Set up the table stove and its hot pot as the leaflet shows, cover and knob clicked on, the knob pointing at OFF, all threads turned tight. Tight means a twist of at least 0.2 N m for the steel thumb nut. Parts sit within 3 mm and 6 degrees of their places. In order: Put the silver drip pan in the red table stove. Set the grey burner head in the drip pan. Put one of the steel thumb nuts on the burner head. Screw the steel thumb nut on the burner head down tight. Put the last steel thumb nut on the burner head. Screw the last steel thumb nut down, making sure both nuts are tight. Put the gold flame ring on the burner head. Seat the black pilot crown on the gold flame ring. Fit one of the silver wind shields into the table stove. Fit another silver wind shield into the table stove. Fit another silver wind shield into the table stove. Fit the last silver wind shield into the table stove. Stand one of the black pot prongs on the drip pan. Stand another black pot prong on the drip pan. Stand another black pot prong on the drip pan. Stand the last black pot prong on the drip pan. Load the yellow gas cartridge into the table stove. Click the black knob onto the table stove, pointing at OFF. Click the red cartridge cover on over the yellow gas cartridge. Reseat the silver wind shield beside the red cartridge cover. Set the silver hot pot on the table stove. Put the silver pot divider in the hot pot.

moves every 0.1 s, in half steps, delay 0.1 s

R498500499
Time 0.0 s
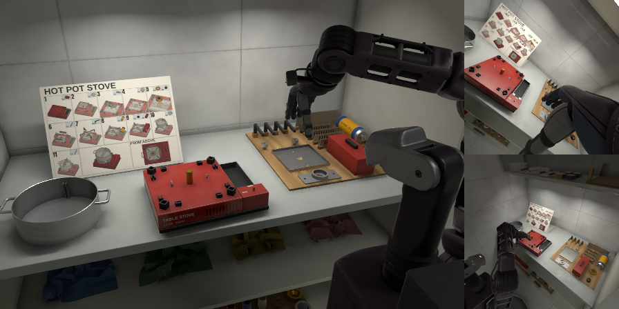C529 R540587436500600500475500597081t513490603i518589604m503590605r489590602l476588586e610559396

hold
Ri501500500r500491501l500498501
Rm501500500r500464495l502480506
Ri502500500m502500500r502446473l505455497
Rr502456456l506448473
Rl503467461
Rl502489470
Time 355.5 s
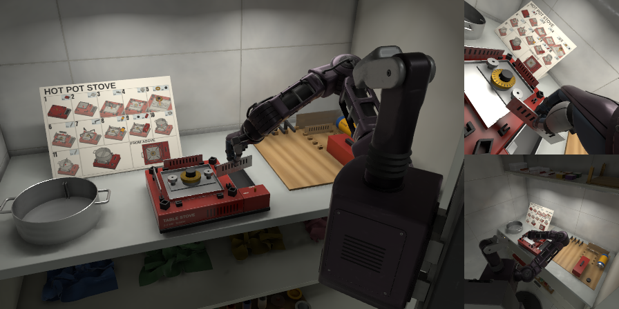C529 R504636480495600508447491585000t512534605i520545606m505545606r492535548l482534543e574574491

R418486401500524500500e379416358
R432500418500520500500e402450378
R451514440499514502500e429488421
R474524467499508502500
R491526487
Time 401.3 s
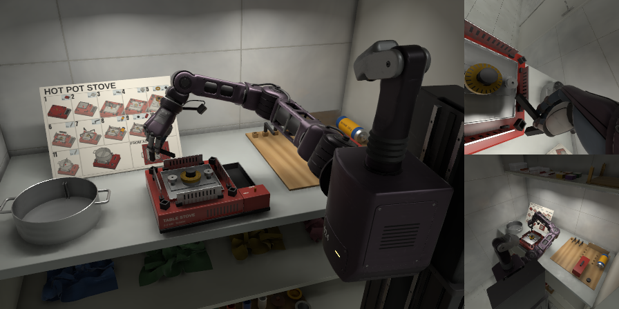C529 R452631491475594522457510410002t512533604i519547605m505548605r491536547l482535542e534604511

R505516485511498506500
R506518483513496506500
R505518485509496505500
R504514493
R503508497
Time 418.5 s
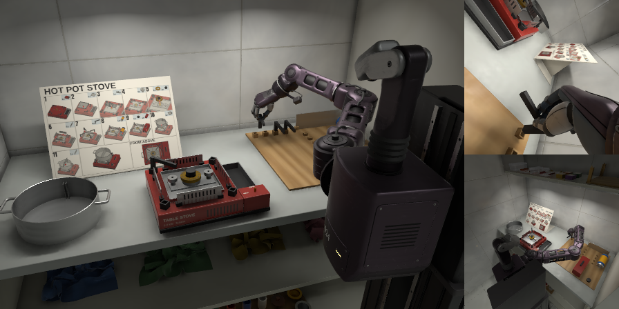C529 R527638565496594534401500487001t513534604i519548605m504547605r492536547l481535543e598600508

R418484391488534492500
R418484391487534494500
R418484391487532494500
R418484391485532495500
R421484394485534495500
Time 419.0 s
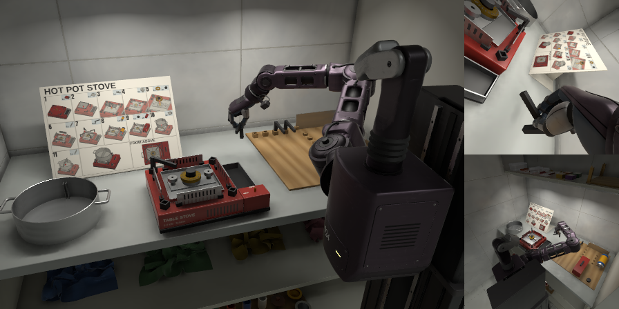C529 R507635537511597523402508515001t513534604i519548605m504547605r492536547l481535543e587581507

R425486400487532496500
R434486411488528498500
R447490430490522499500
R462492448492516499500
R474494464494512500500
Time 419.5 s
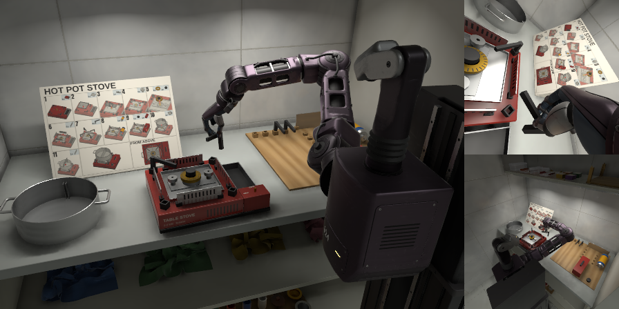C529 R491632515519598509408514537001t513534604i519548605m504547605r492536547l481535543e570578509

R484494478t505536476r500501500
R493498489
R499498496
R501498498500502500500
hold
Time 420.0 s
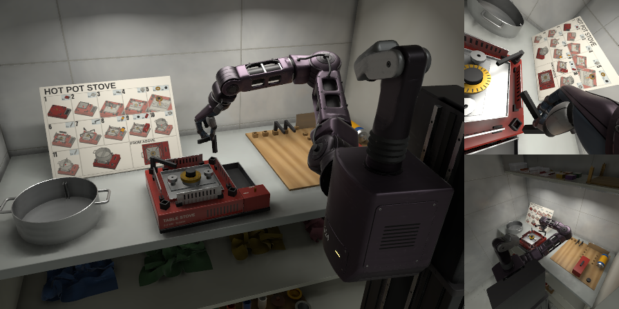C529 R488631511519598506410515541001t513534604i519548605m504547605r492536547l481535543e568579510

R499498497500500500500
hold
R501500498
Rt504536477
hold
hold
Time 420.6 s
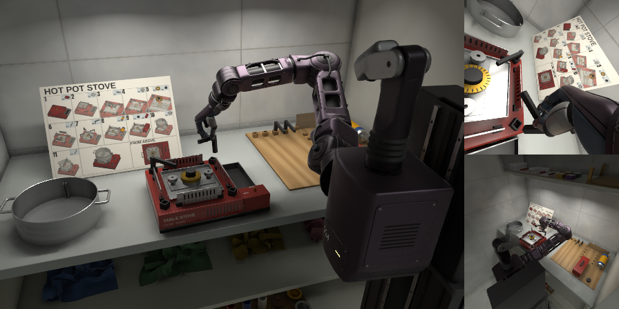C529 R488631511519598506410515541002t513534604i519548605m504547605r492536547l481535543e568579510

hold
R496498492498498499500
R494500485498494499500
R492504480496490499500
R492506479496488499500
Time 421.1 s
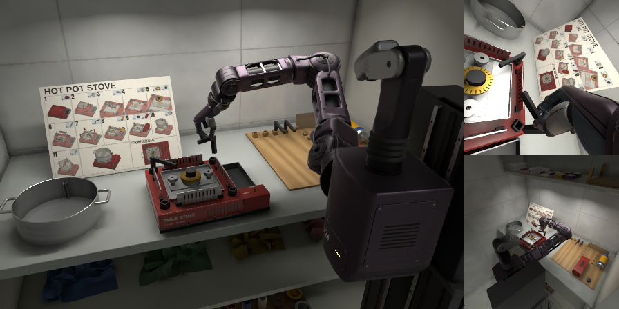C529 R487631509519598505409515539002t512534604i519548605m504547605r492536547l481535543e567579510

R495508484496490501500
R497510491
R499508496
R499504497
R499500502
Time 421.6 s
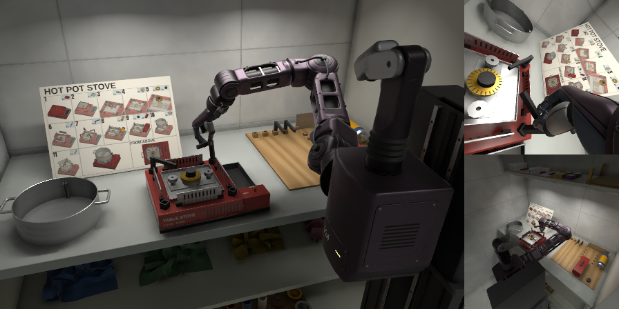C529 R486634507519598504407516533002t512534604i519548605m504547605r492536547l481535543e566581511

R498500506
R496500507
R496500505
R498502499504500499500
R501504496508500502500t503536478
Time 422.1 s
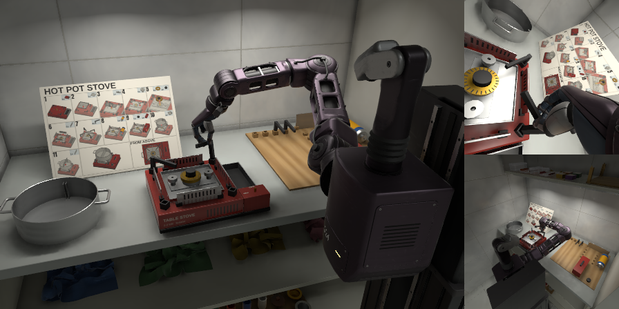C529 R486634508518598504407516533001t512534604i519548605m504547605r492536547l481535543e566581511

R503506490515500505500
R505506485523500507500
R506508481527500509500
R506510481525500508500
R508510484523500507500
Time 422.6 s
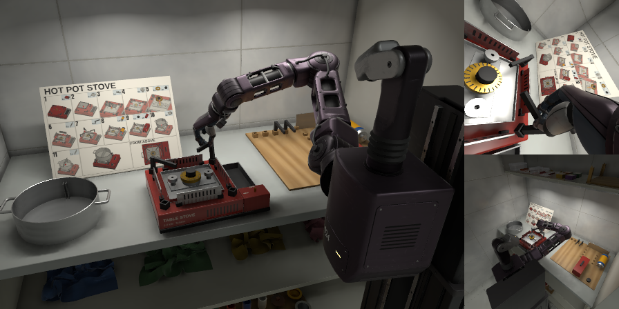C529 R487635505512597523406504535002t512533604i519548605m504547605r492536547l481535543e566579510

R505508485518500508500
R504502489511500506500
hold
hold
hold
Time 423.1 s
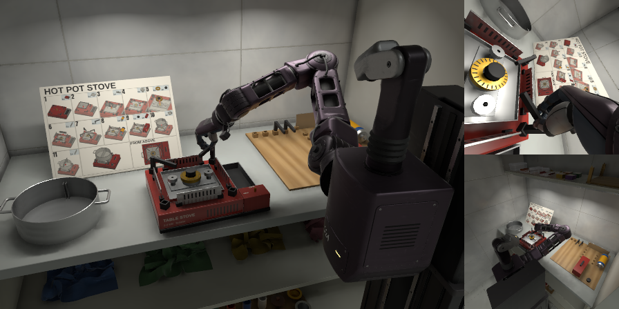C529 R488636504509595531406497535002t512533604i519548605m504547605r492536547l481535543e566578510

R499498497
hold
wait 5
R501500498
hold
R501498498
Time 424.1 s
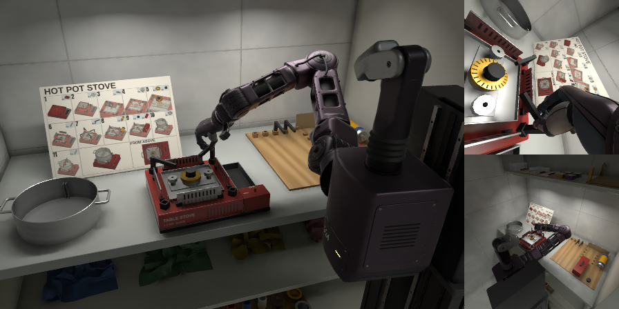C529 R487636504509595531406497535002t512533604i519548605m504547605r492536547l481535543e565578510

hold
hold
R501506496502500501500
R501512496
R499516496502500501500
R499514496503500499500
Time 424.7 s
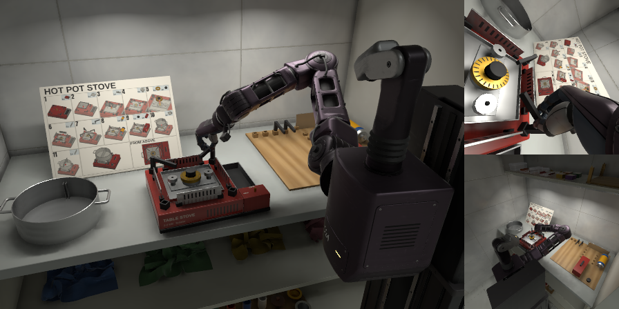C529 R488638504509595531407497535002t512533604i519548605m504547605r492536547l481535543e565579510

hold
R501502498502500501500
hold
R501498498
Rt502528485i498484492m500484490
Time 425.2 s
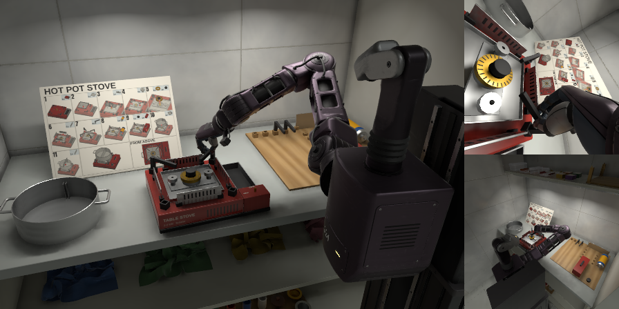C529 R488639503508594533406496535002t512533604i519548605m504547605r492536547l481535543e564580510

Rt500510496i499494498m500494497
R501500498t500499500i499501500m500501500
Rt500498500i499504500m500503500
Rt500496500i499506500m500505500
Rt500492500i500508500m500508500r500498502l500499503
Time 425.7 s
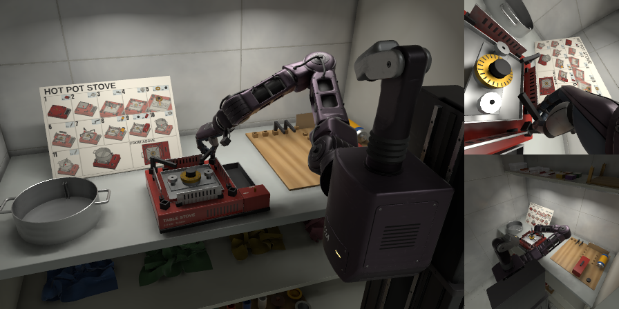C529 R488639503508594533406496535007t512530604i520550605m504550605r492536547l481535543e564580510

Rt501493500i500505500m501506500r500499503
Rt501496500i501501500m501502500r500498506l501498505
Rr500499504l500500503
Rr500500502l500500502
Rr500500502l500500501
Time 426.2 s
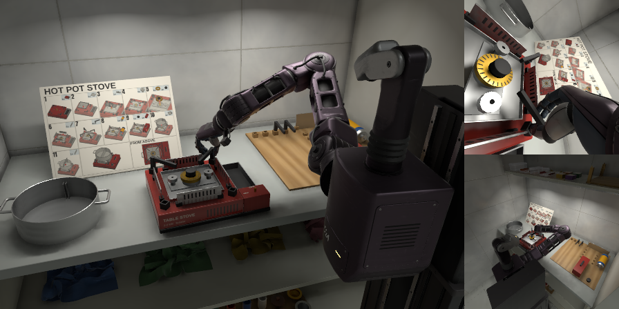C529 R488639503508594533406496535019t513524604i520555605m505555605r492534553l481534548e564580510

Rl500500501
Rr500499502
Rr500500502l501500501
Rl501499502
R499496497t500499500i500502500m500501500l501500501
R499484497l500500501
R501472503500502500500i500501500
R508466521496514501500
